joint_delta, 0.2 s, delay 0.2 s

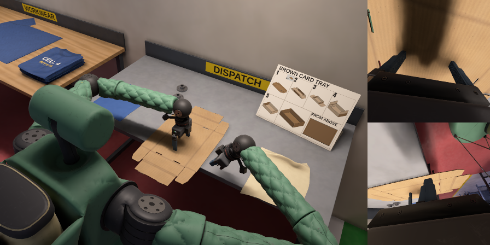R joints 65 69 -69 131 101 -65 -36, 566 -206 69, -2 57 -82, -100 -3 0, 0. L joints 80 33 -86 116 81 -92 -6, 647 14 15, 0 0 -100, 100 3 0, 110. Torso joints 549. Base. Camera -239 -562 1054, 64 41 -65, 55 -83 2

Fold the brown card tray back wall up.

L498482499476496502492501 B487513499
